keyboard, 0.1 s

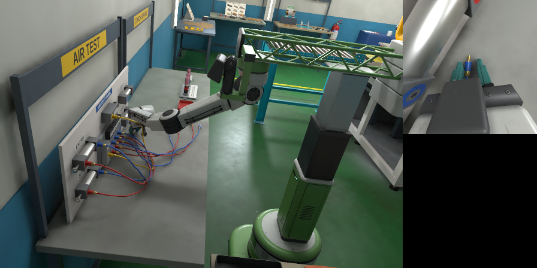R -294 933 1634, -38 80 47, 77 0 63, 32. Base. Camera 953, 6 49 87, 99 -12 0

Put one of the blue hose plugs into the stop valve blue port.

> d5 w2 k1 e3 l1
